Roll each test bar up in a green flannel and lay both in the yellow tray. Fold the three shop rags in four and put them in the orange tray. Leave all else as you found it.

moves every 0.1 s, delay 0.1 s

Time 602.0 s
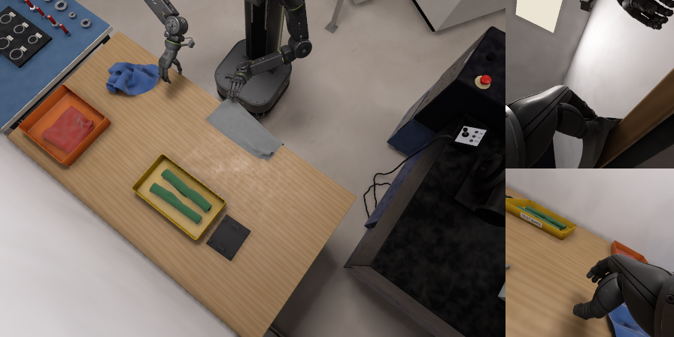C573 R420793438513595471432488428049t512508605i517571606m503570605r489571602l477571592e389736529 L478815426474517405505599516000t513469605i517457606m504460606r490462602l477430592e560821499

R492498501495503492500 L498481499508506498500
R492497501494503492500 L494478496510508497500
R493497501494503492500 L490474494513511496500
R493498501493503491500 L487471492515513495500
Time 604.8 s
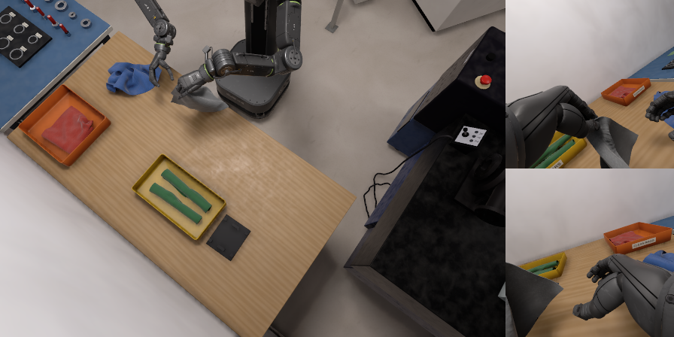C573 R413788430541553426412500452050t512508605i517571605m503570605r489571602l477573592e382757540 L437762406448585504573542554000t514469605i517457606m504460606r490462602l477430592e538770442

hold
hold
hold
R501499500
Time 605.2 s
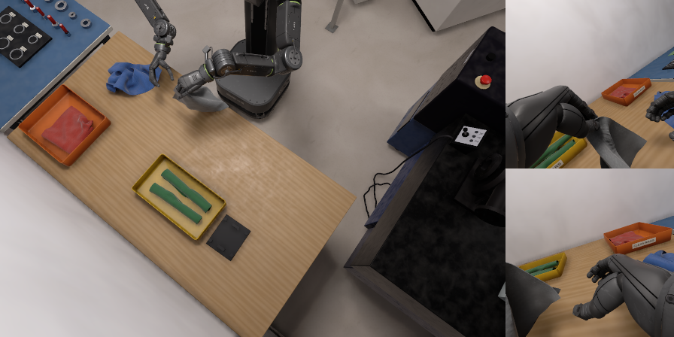C573 R413788430541553426412500452050t512508605i517571605m503570605r489571602l477573592e382757540 L437762406448585504573542554000t514469605i517457606m504460606r490462602l477430592e538770442

hold
hold
hold
hold
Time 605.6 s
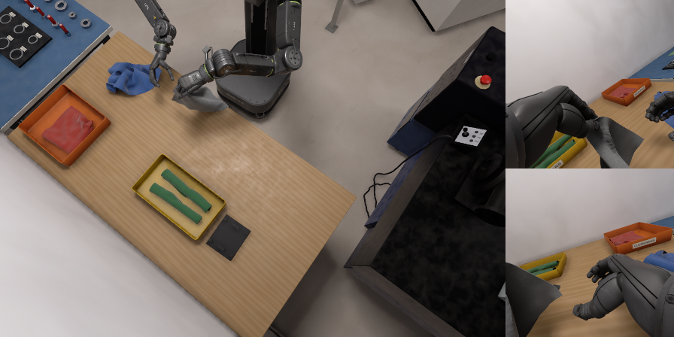C573 R413788429541553426412500452050t512508605i517571605m503570605r489571602l477573592e382757540 L437762406448585504573542554000t514469605i517457606m504460606r490462602l477430592e538770442

hold
hold
hold
hold
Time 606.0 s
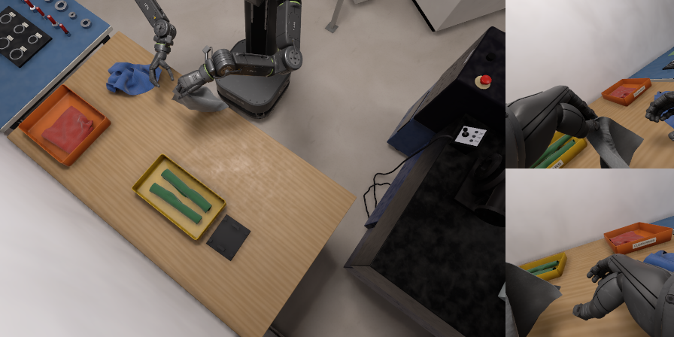C573 R413788429541553426412500452050t512508605i517571605m503570605r489571602l477573592e382757540 L437762406448585504573542554000t514469605i517457606m504460606r490462602l477430592e538770442

hold
hold
hold
hold
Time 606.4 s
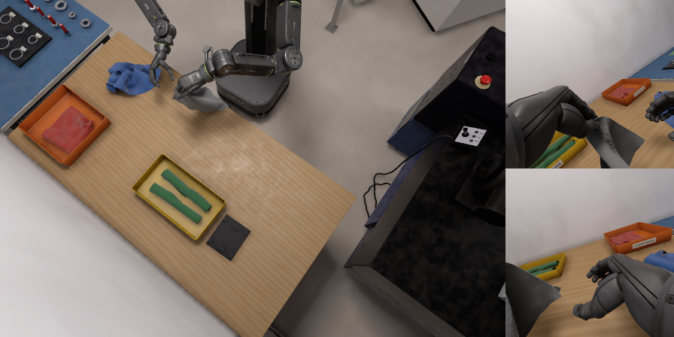C573 R413788429541553426412500452050t512508605i517571605m503570605r489571602l477573592e382757540 L437762406448585504573542554000t514469605i517457606m504460606r490462602l477430592e538770442

R502499497499495500500t500497500i500503500m500503500r500503500l500503500
R503499492500490500500
R504499488500486500500
R504498487500485500500
R504498487500485500500
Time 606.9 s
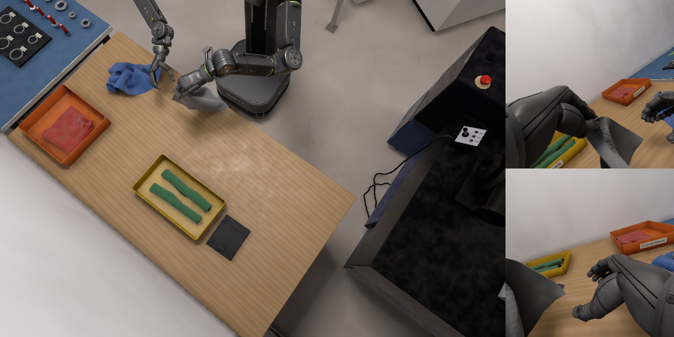C573 R414788427548553430417500444055t512506605i517573606m503573605r489573602l477576591e382756539 L437762406448585504572542554000t514469605i517457606m504460606r490462602l477430592e538770442

R505498487499485500500
R508498487
R510500488
R513500488500498500500e510497483
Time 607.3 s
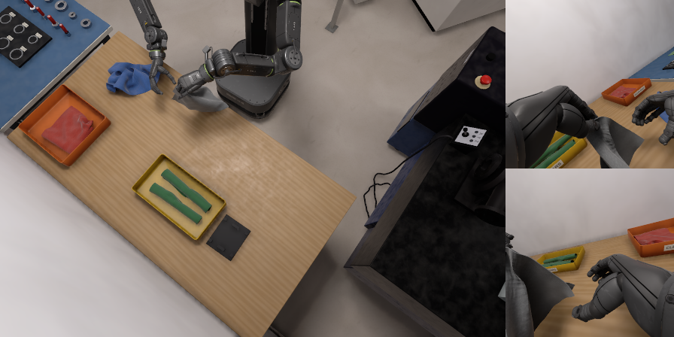C573 R416788421559553439428500430055t512505605i517574606m503573605r489574602l477576592e384753535 L437762406448585504572542554000t514469605i517457606m504460606r490462602l477430592e538770442

R513502488e510499485 L501499501
R514501488e511500483
R514502489e511503484
R514502488e511504485
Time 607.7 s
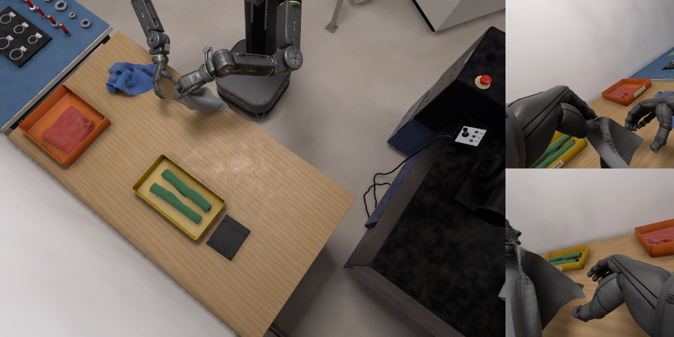C573 R421789417560553440429500429055t512505605i517574606m503573605r489574602l477576592e388753530 L437762406448585504572542554000t514469605i517457606m504460606r490462602l477430592e538770442

R514501489e511504486
R509501493e508503490
hold
hold
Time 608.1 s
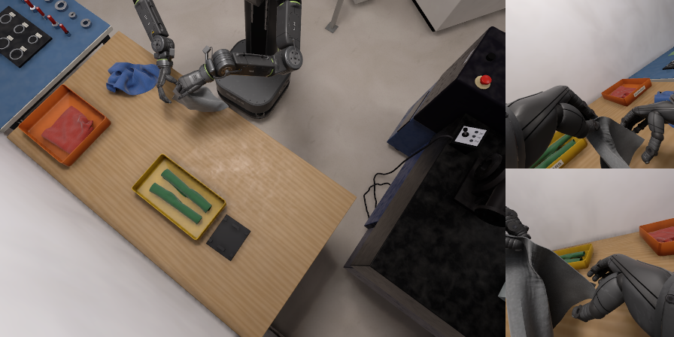C573 R425790413560553440429500429055t512505605i517574606m503573605r489574602l477576592e390753526 L437762406448585504572542554000t514469605i517457606m504460606r490462602l477430592e538770442

hold
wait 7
Rt500504500i500496500m500495500r500495500l500495500
hold
Ri500496500m500495500r500495500l500496500
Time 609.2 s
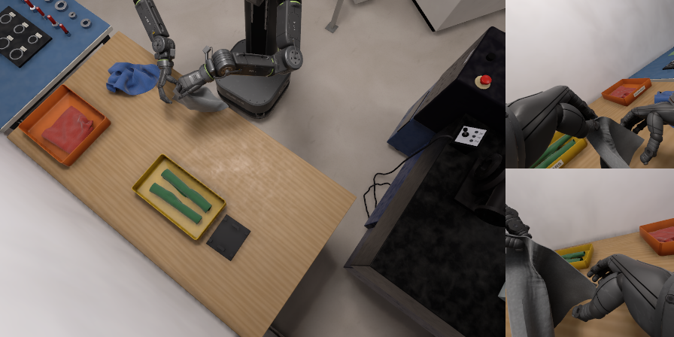C573 R425790413560553440429500429050t512508605i517571606m503570605r489570602l477571592e390754526 L437762406448585504572542554000t514469605i517457606m504460606r490462602l477430592e538770442

Rt500504500i500495500m500495500r500495500l500496500
Rt500504500m500495500r500495500l500495500
Rt500504500i500495500m500495500r500495500
Rt500504500i500495500m500495500r500495500l500496500
